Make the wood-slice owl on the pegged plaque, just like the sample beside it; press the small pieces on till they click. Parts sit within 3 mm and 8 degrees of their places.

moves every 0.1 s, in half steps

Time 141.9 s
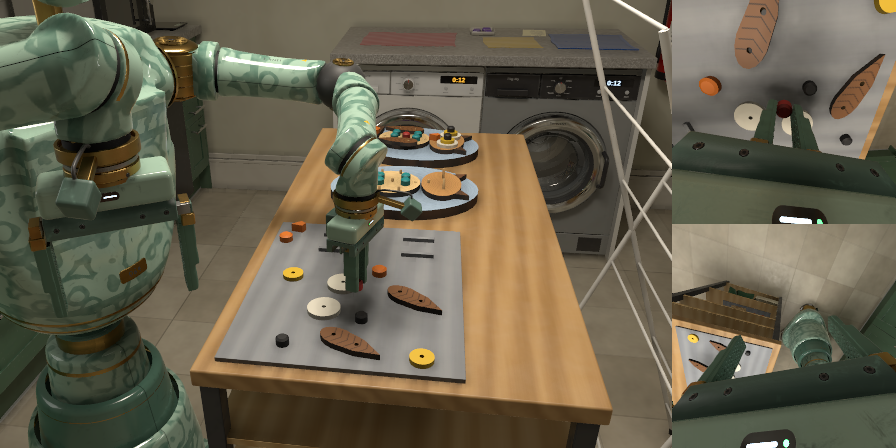C527 R451583374500600500406500465110e381540361 L508632464500600500456500410020e502571536

L518446594500496500500
L523478619502496500500
L525496631502496500500
L525500633502496500500
L525502633502496502500
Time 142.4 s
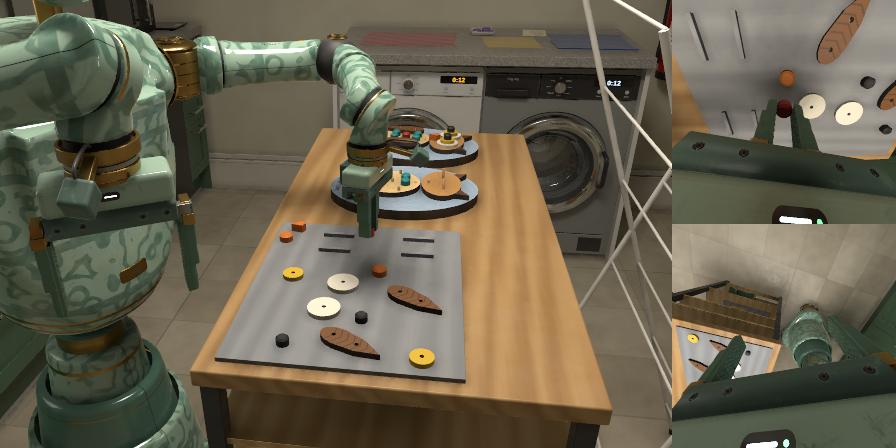C527 R451583375500600500406500465110e381540361 L514625493501600499460500408020e499566564

L525502633502496502500
L525500631502496500500
L525500631502496500500
L523500631502496500500
L523500631502494500500
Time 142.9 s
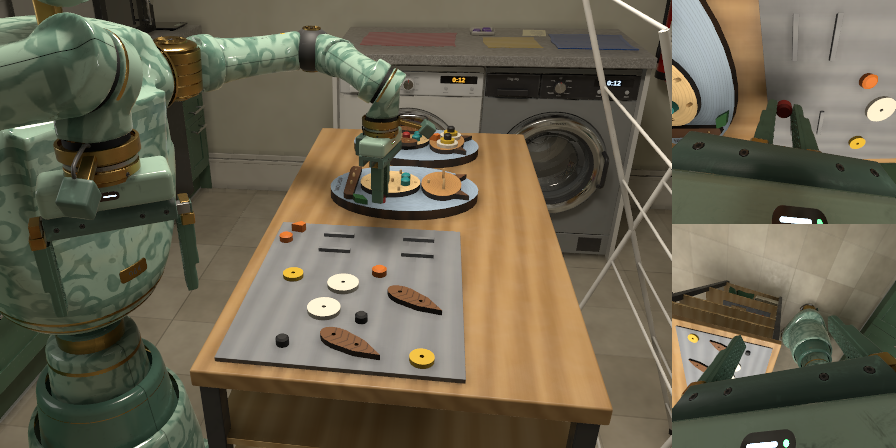C527 R451583375500600500406501465110e381540361 L520626528500600500463500407020e484567590

L525500631
L525500629500496500500
L523500629500496500500
L523500625502494498500
L521506612
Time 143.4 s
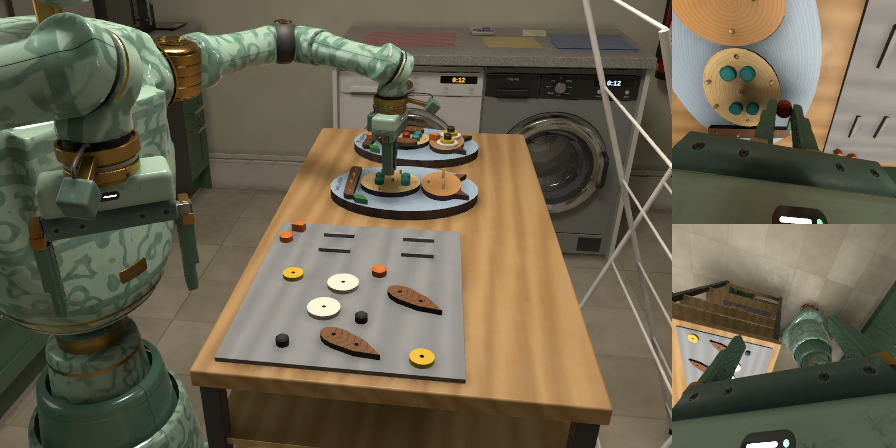C527 R451583375500600500406501465110e381540361 L527626562500600499467499406020e469565604

L516514590502496500500
L509528556
L505538524
L502528506
hold
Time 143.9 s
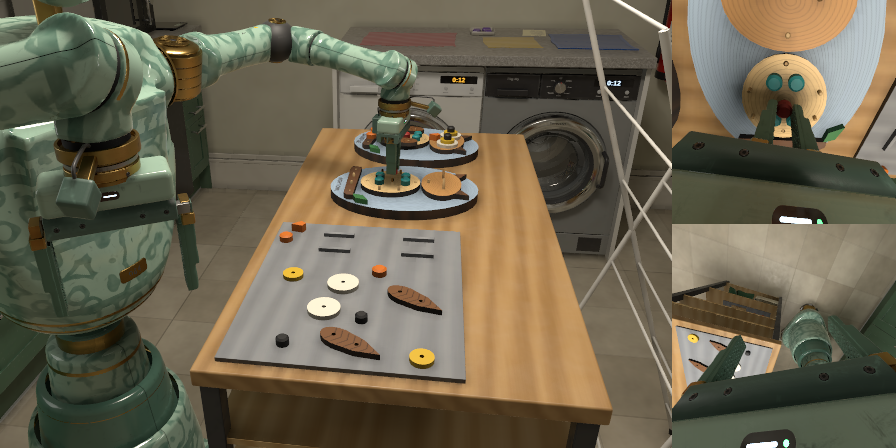C527 R451583375500600500406500465110e381540361 L529633575500600500469500405020e466566606

hold
hold
hold
hold
L498500498
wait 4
L500502500
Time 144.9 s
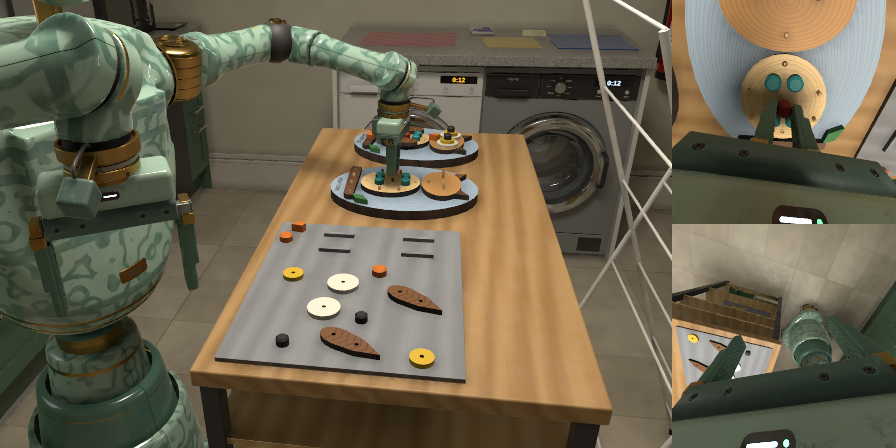C527 R451583375500600500406500465110e381540361 L529633575500600500469500405020e466566606

L498504500
L498506500
L498506502
L500508500
L500508500
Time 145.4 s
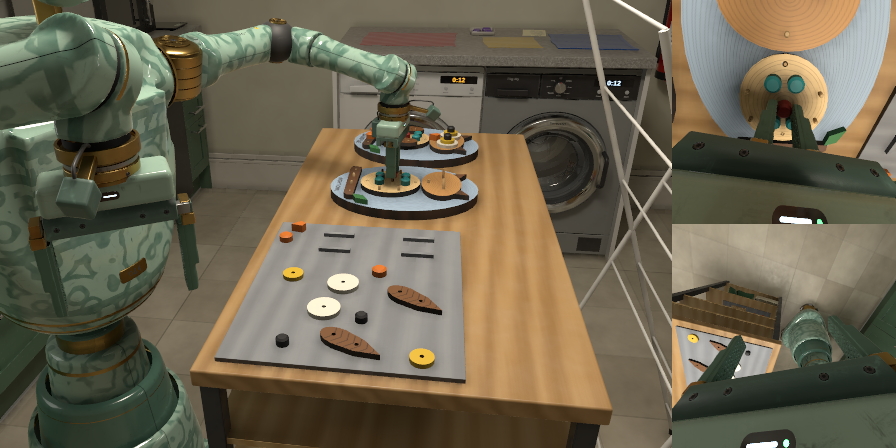C527 R451583375500600500406500465110e381540361 L529634575500600500469500405020e466566606

L500510500
L500510500
L500510500
L498508500
L498508500
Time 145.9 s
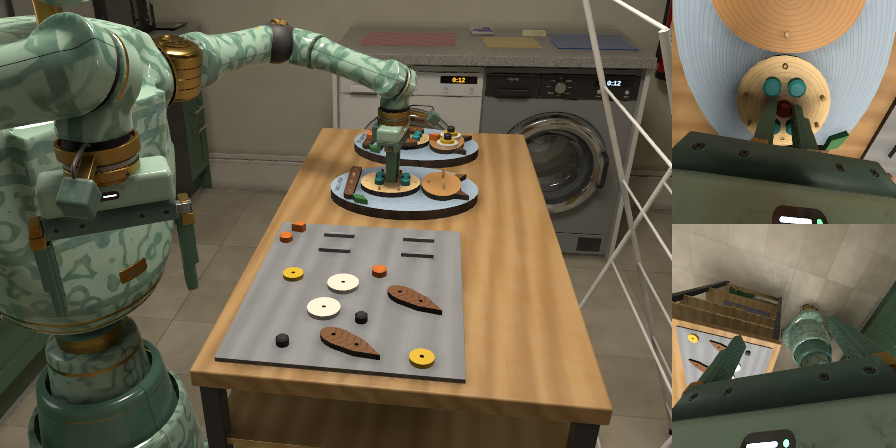C527 R451583375500600500406500465110e381540361 L529637575500600500469500405020e466566606

L498512500
L500516500
L498518500
hold
L498512500
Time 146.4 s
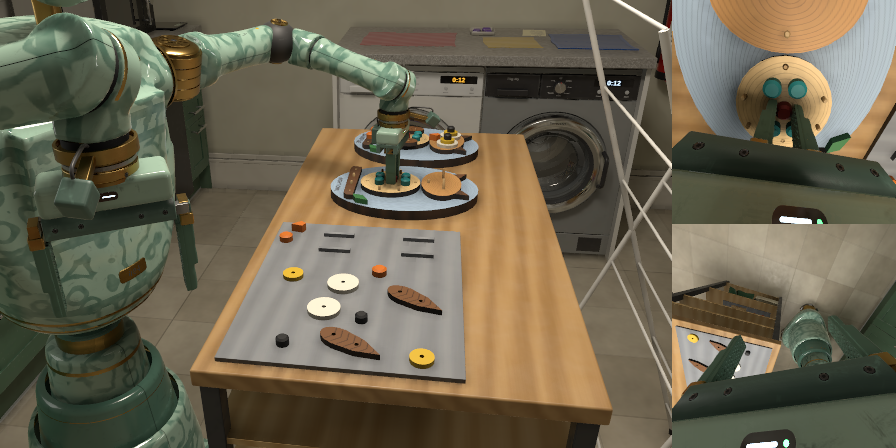C527 R451583375500600500406501465110e381540361 L529638575501600500469500405021e466566606

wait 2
L498504500
L498498500500500500510
L498498500500500500507
L498492500
L498464498
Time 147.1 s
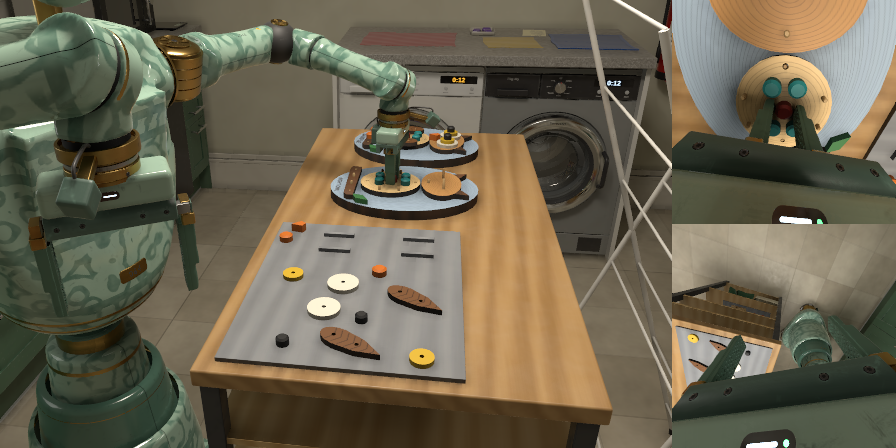C527 R451583375500600500406500465110e381540361 L529638575500600500469500405027e466566606

L500440488500500500503
L499442448500506500500
L500460404500512500503
L499478376500514500500
L499492366498514502504e567504448
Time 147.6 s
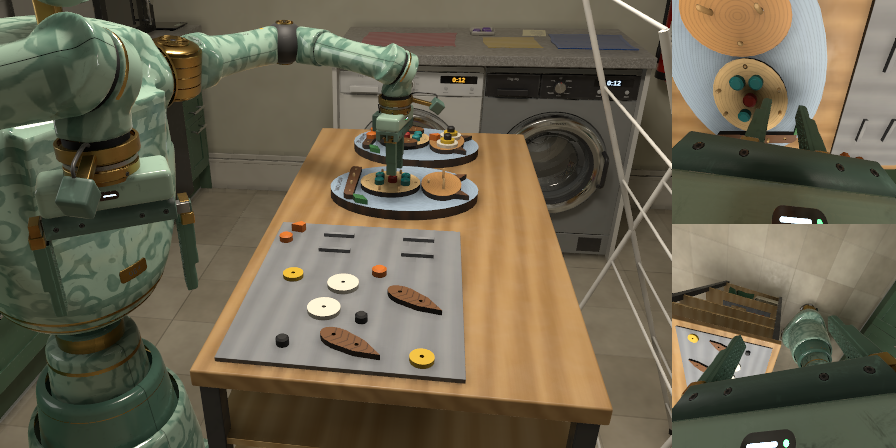C527 R451583375500600500406500465110e381540361 L529626558501600500462501407033e472566602

L499500366498514502500
L499498364500516500503
L497500364500516500500
L497500364498516500503
L497500364498514500500
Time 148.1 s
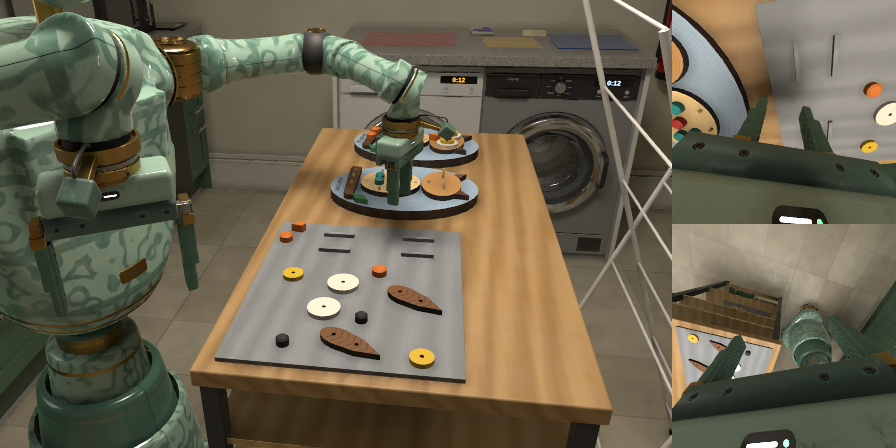C527 R451583375500600500406500465110e382540361 L529626525500600501451500413043e490567582

L497500364498514500504
L497498364498516500500
L497498366498516500503
L497498366498516498500
L497502372498514498500
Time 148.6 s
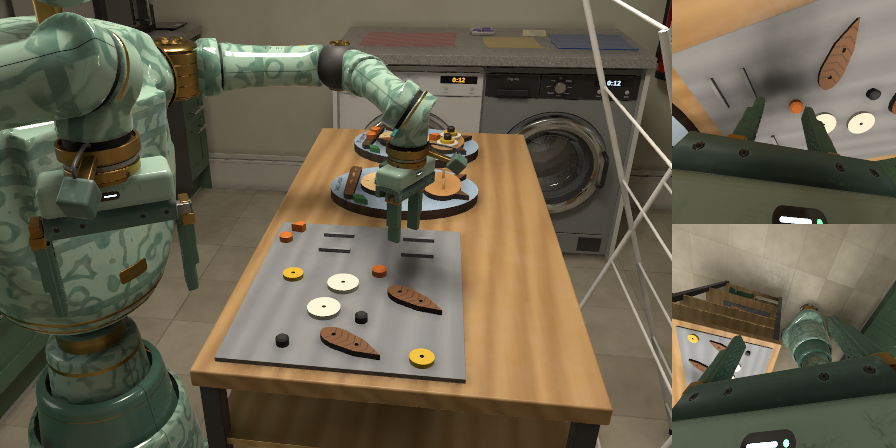C527 R451583375500600500406500465110e381540361 L529626486500600500438500422050e502568552

L497514392498512500500
L498526420500510500500
L501540454
L502546482498502498503
L502530500
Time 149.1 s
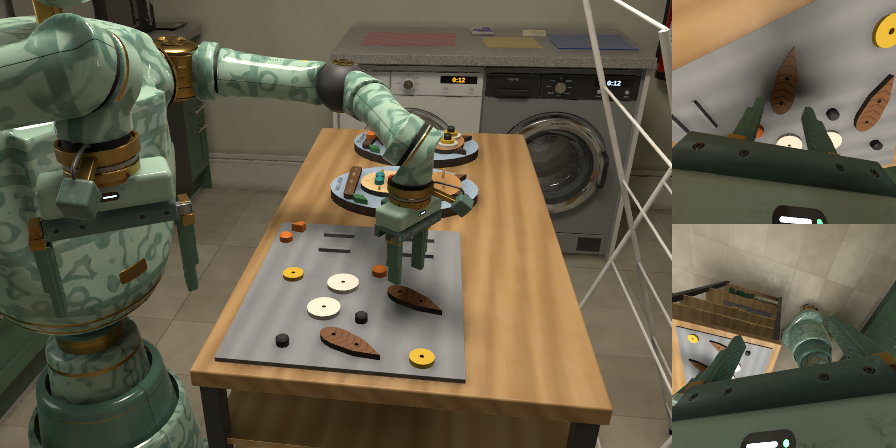C527 R451583374500600500406500465110e382540361 L529633467500600501432500426053e502573533

hold
L500500502
hold
hold
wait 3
L500498502
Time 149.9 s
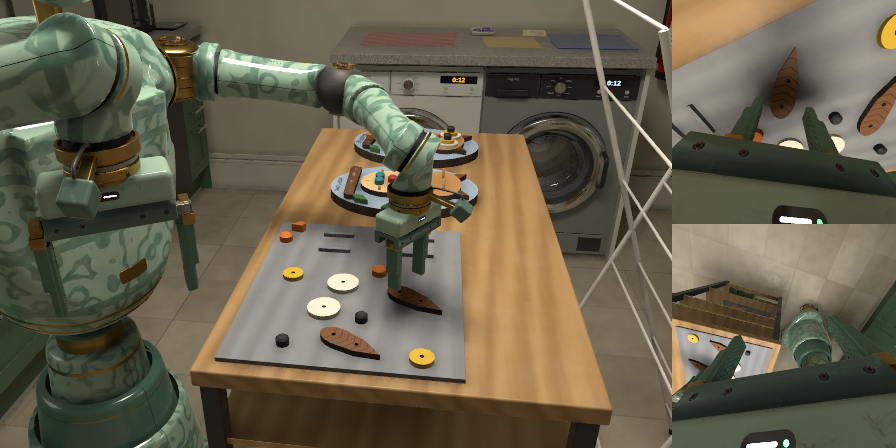C527 R451583375500600500406500465110e381540361 L529635467500600500432500426053e502574534

L500498504
hold
hold
hold
L498518500500498500500
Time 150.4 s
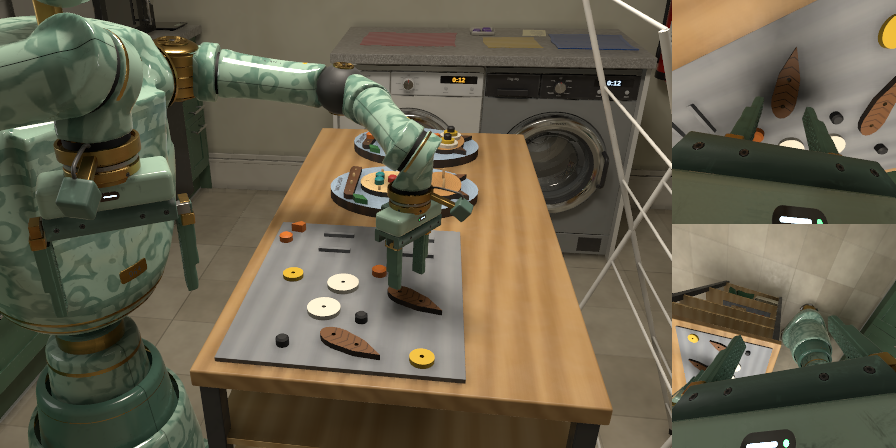C527 R451583375500600500406500465110e381540361 L529635468500600500433500426053e502574534

L500536500500496500500
L500540500
L500530500
L498520500
L498510500500500500460
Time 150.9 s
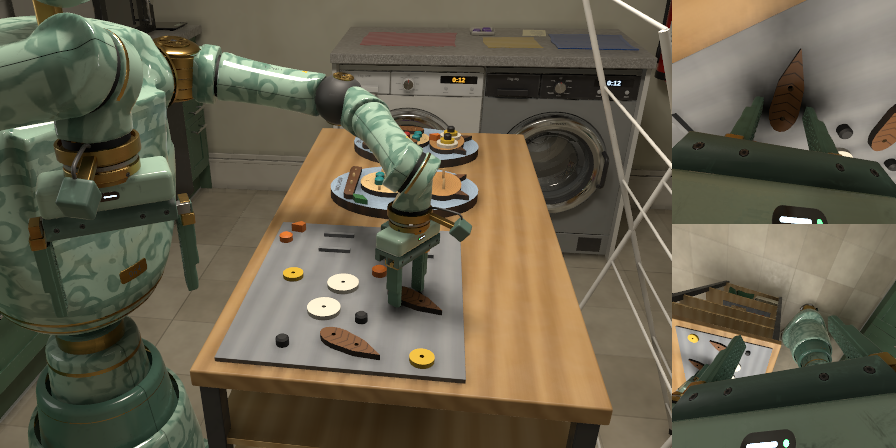C527 R451583375500600500406500465110e381540361 L529643468500600500434500425052e501579533

L498502500500500500460
L500500500500500500461
hold
L500494502
L500468502
L500436504500502500500
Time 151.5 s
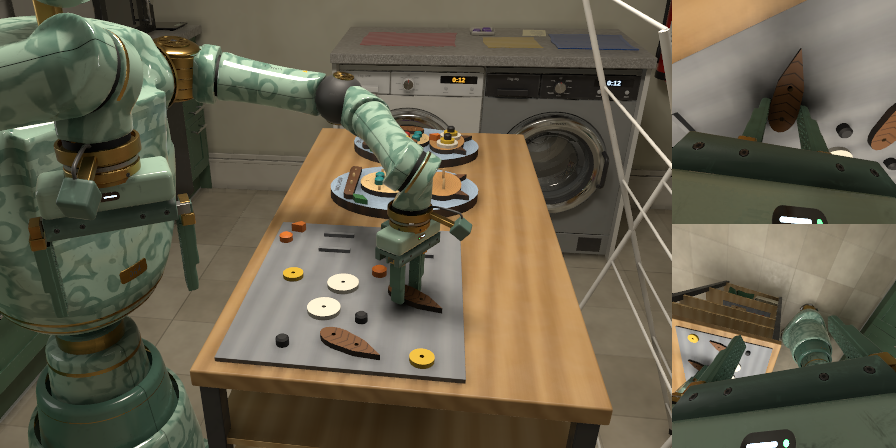C527 R451583375500600500406500465110e381540361 L529641468500600500434500425037e502578534

L499418524500514500500
L499422552500530500500e505454554
L502450584500550500500
L505478610500566500500
L503496622502574500500
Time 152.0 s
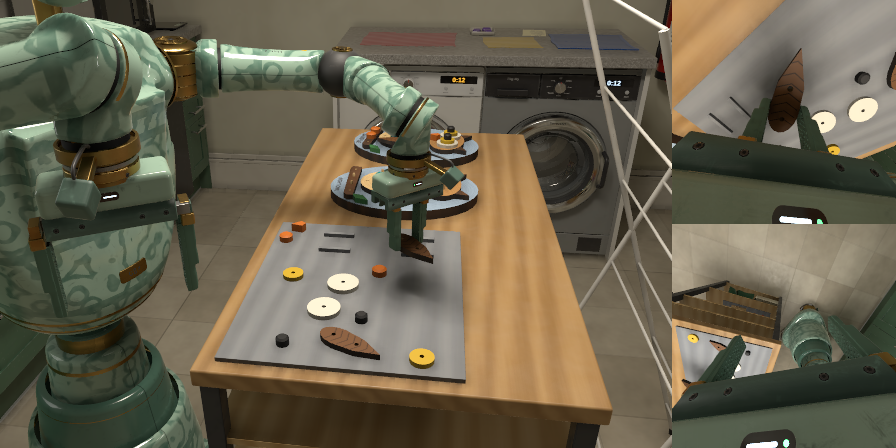C527 R451583375500600500406501465110e381540361 L529626484501600499412500452037e502570551

L503500624502576500500
L503500626502576500500
L503500626502576500500
L503500626502576500500
L503502626500576500500
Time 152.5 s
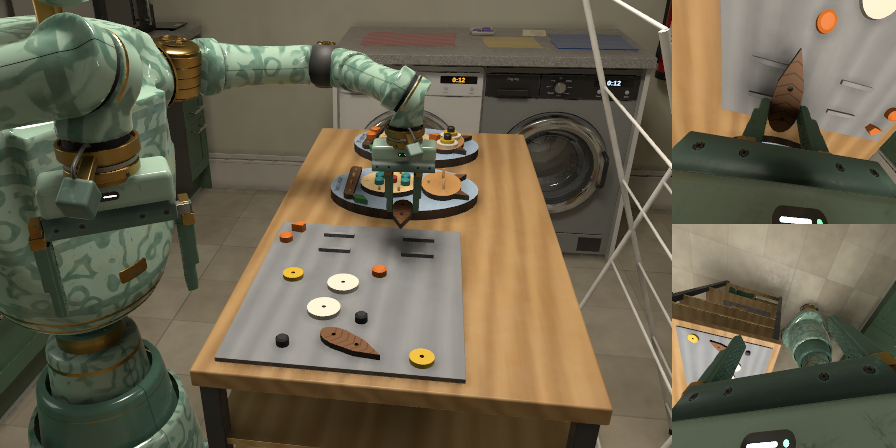C527 R451583375500600500406501465110e381540361 L530626517501600500402501520037e492572578

L501500624500574500500
L501500624502574500500
L503500622502576500500
L503500624502576500500
L503498626500576498500
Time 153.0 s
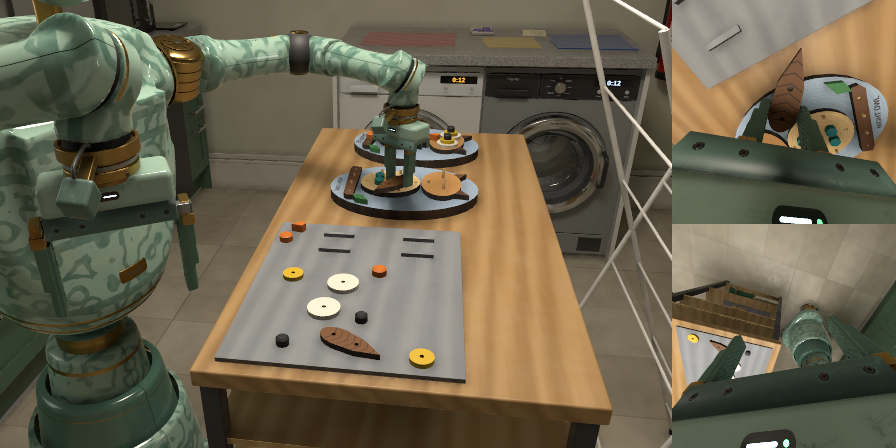C527 R451583375500600500406500465110e381540361 L530626549500600500437500577037e477570597

L503498624500576498500
L503500624502576498500
L503500620502574498500
L501506602502566500500
L500514580502556500500
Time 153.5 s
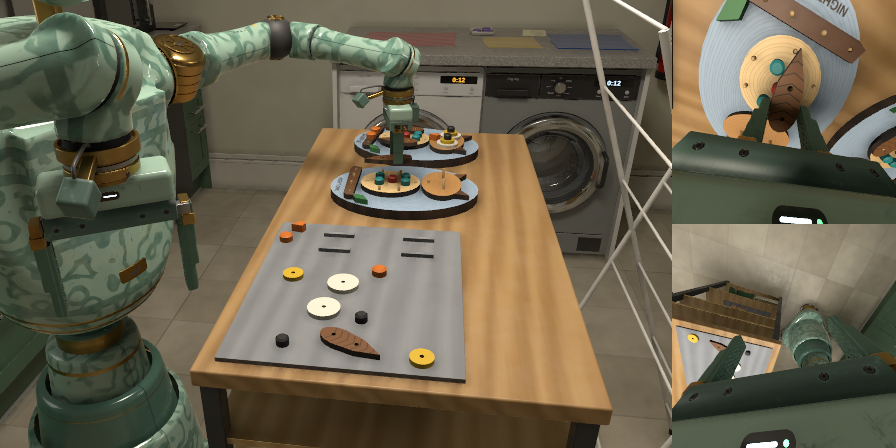C527 R451583375500600500406500465110e381540361 L531626578500600500492500600037e465564607

L501528548500534500500
L501538522
L500528506
L500510500
hold
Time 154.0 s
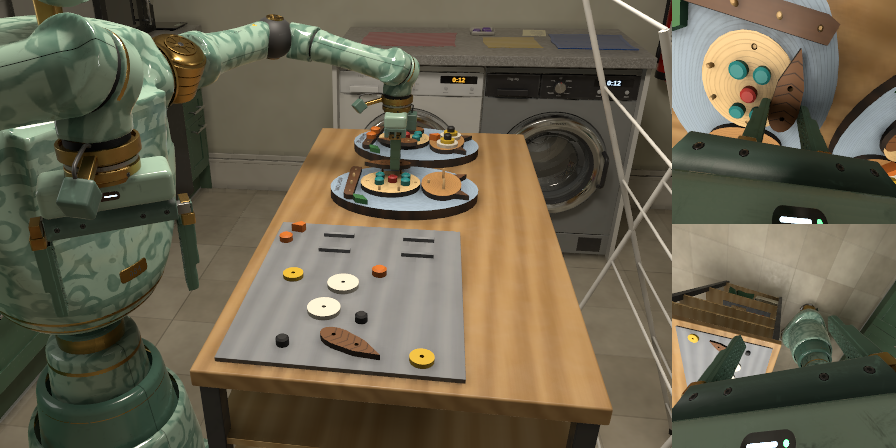C527 R451583375500600500406500465110e381540361 L531633587500600500513500599037e464564607

hold
hold
hold
hold
L498500498
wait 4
L502500500500498500500
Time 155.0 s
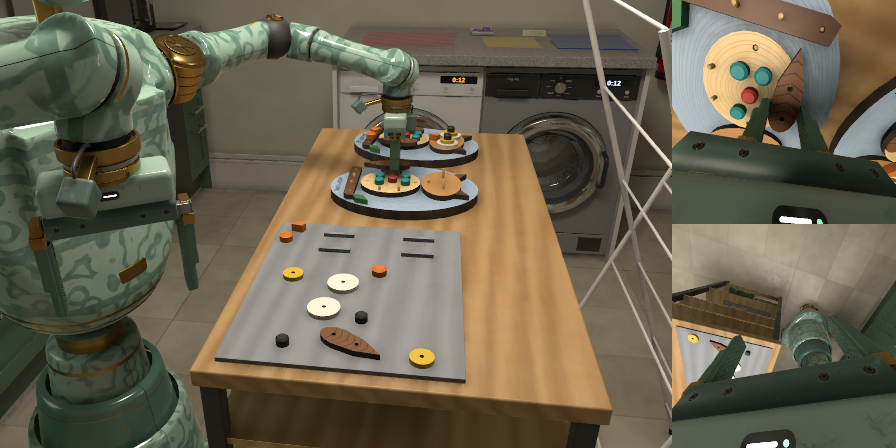C527 R451583375500600500406500465110e381540361 L531633587500600500512500599037e464564607

L502502500
L500506500
L500508500
L500508500
L500508500
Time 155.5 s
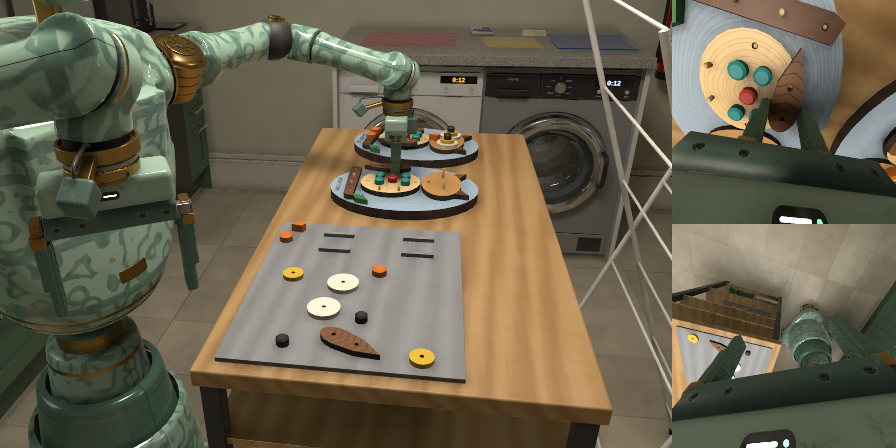C527 R451583375500600500406500465110e381540361 L532635587500600500512500599037e465564607

L498508500
L498510500
L500508500
L500506500
hold
hold
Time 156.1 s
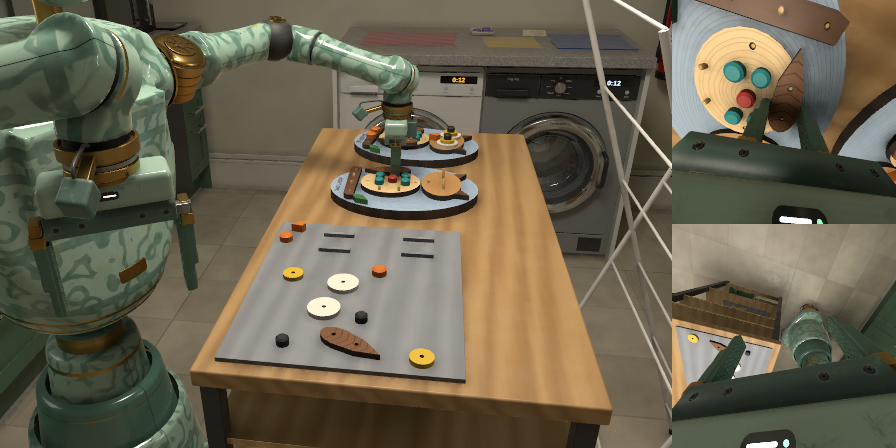C527 R451583375500600500406500465110e381540361 L532637587500600500512500599037e465565607

L498502500500500500510
L498502498500500500508
L500500500
hold
L498480500
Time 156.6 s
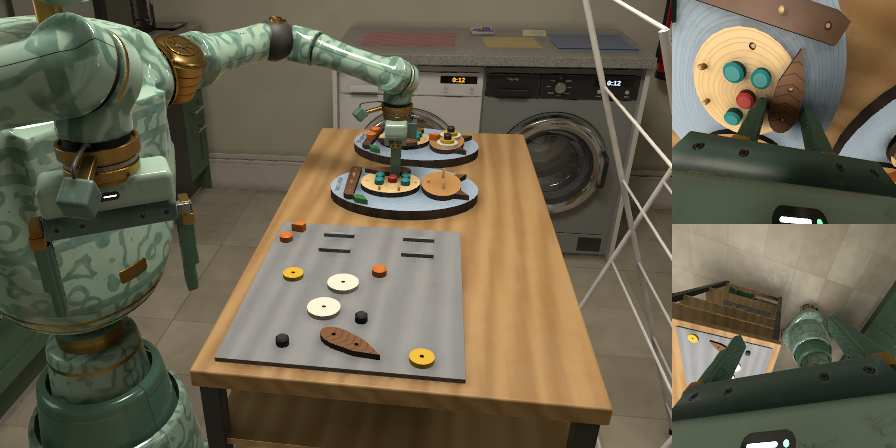C527 R451583375500600500406500465110e381540361 L532637587500600500512500599045e465565606

L498450496
L493438470500502500500
L484450426500508500500
L477470391500512500500
L475488373500514500500
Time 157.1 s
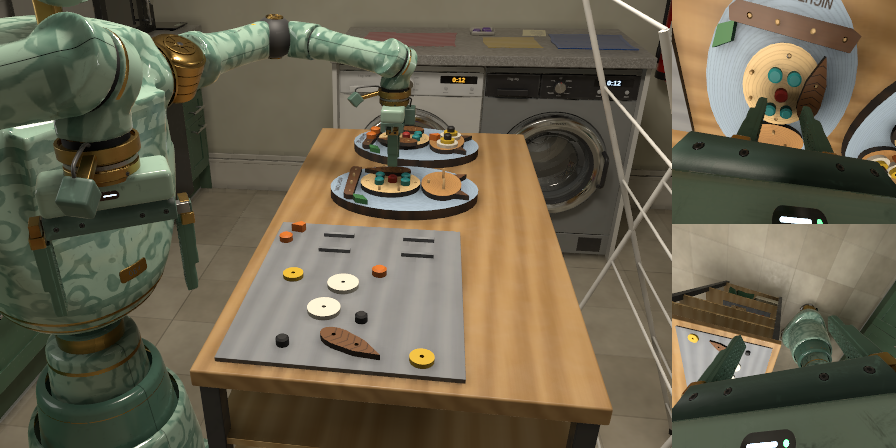C527 R451583375500600500406500465110e381540361 L529626573500600500517500599045e465564606

L473498369500512500500
L471500367500512502500
L471500367498514502503e557522455
L473500367498514500500
L473498367498514500500
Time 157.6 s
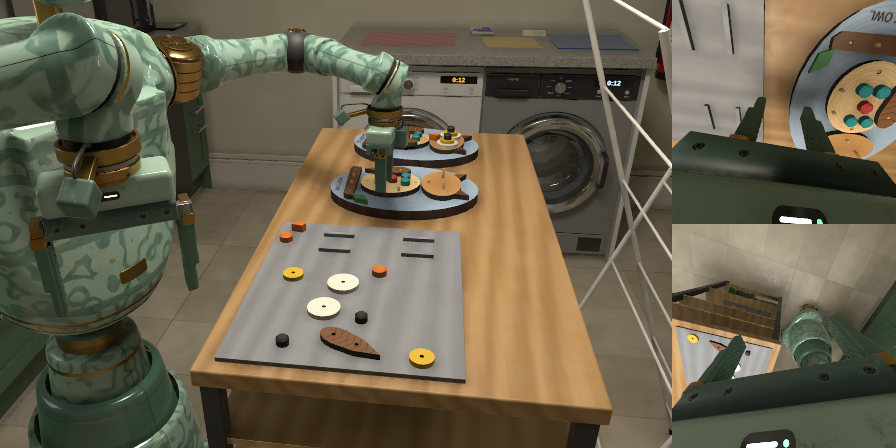C527 R451583375500600500406500465110e382540361 L522626538501600500528500596048e479570595

L471500369500514502500
L471498369500514500500
L471498367498514500500
L471500369498514500503
L471500369498512500500
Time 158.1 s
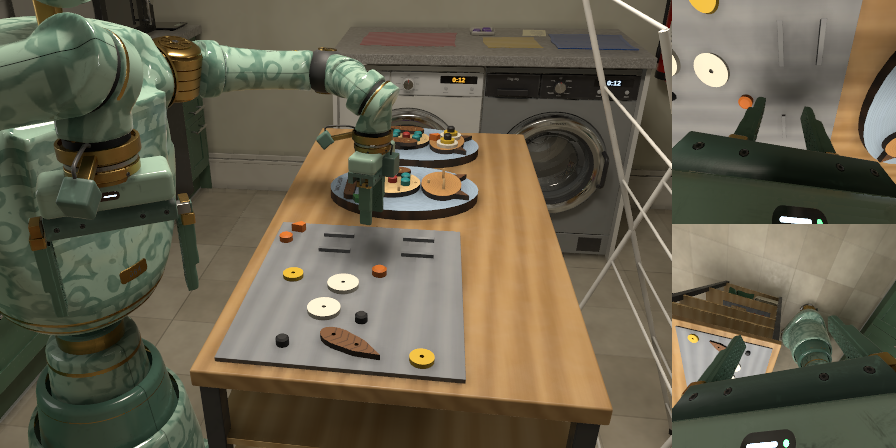C527 R451583375500600500406500465110e382540361 L515626503500600500541499591051e495575571

L471500367498514500500
L471498367498514500500
L471498369500514500500
L471498369500514500500
L471500369498512500500
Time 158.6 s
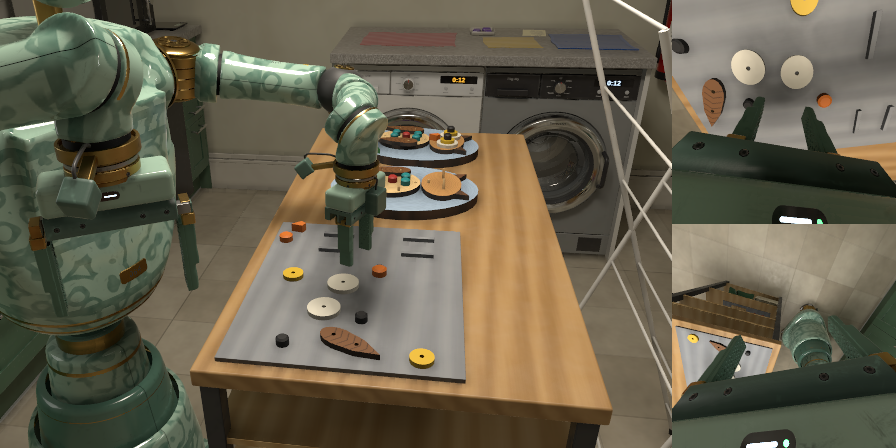C527 R451583375500600500406500465110e382540361 L507626467500600501552499586051e502577538

L471500371498512500500
L475508387498512500500
L480520408498510500500
L487536440498506500500
L495546472
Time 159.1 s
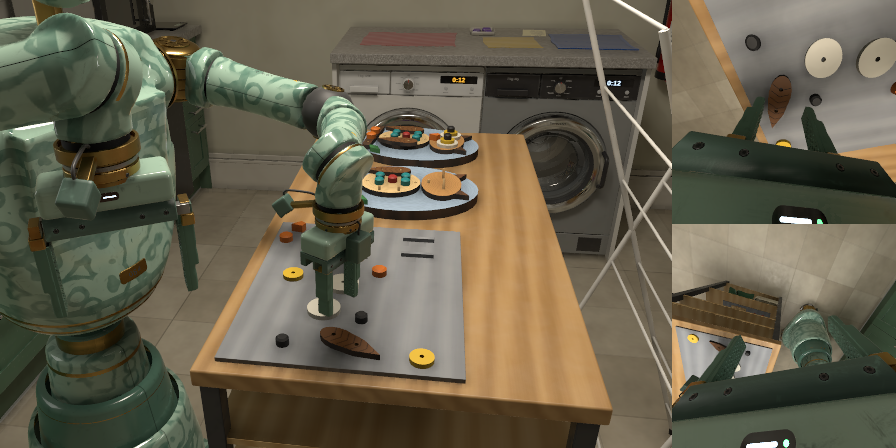C527 R451583374500600500406500465110e382540361 L502629441500600501559499581051e496579511

L500540494
L502520502
hold
hold
hold
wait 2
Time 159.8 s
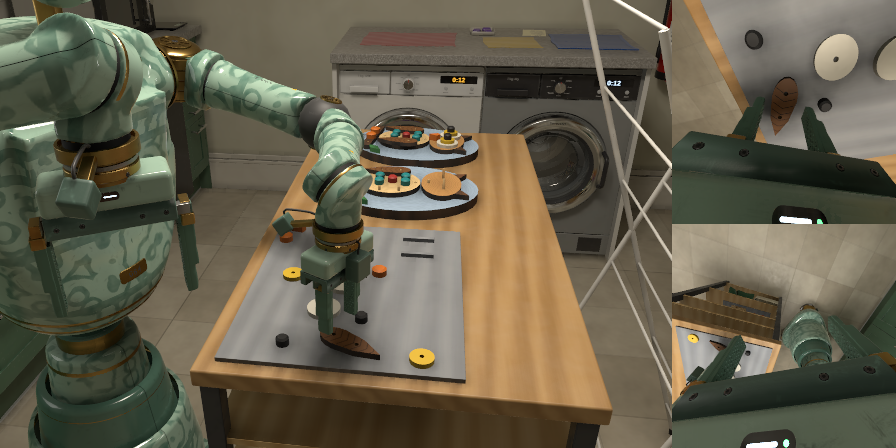C527 R451583375500600500406500465110e381540361 L502635439500600500560500580051e495583510

L500498502
hold
L500498502
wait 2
L502518500
L504536498
L504540498
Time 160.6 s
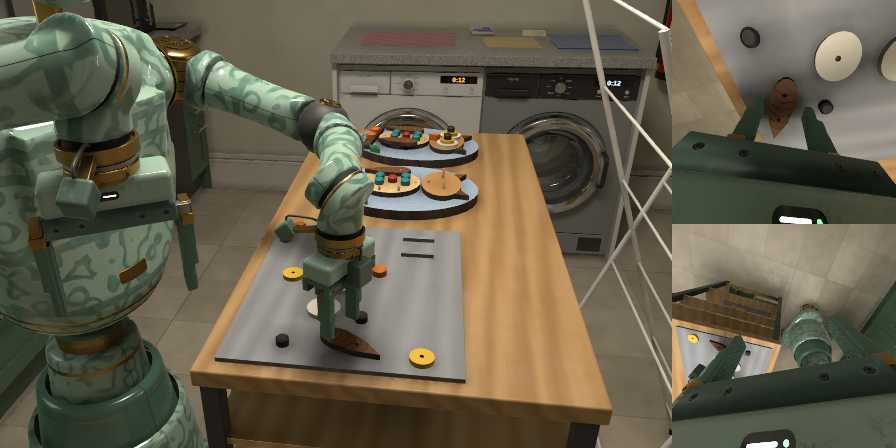C527 R451583375500600500406500465110e381540361 L502639439500600500560500580051e494585510

L500530498
L500518500
L500510502498500500460
L500504500498500500460
L498500500500500500460
